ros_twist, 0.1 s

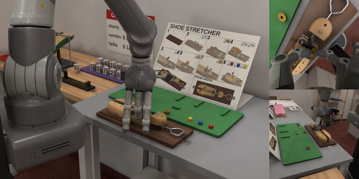R 408 31 53, 0 0 -100, -67 -74 0, 14, tips 0 -21 157, 30 116 163, 0 16 159, -30 117 163. Camera -159 -745 547, 53 75 -39, 82 -57 1

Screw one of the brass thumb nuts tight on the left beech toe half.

twist: {linear: {x: -0.004, y: 0.010, z: 0.001}, angular: {x: 0.01, y: 0.00, z: -2.00}}
gripper: {position: 0.000}
thumb: {thumb_x: 0.000, thumb_y: 0.000, thumb_z: 0.000}
index: {index_x: 0.000, index_y: -0.015, index_z: 0.012}
middle: {middle_x: 0.000, middle_y: 0.000, middle_z: 0.000}
ring: {ring_x: 0.000, ring_y: -0.034, ring_z: 0.029}
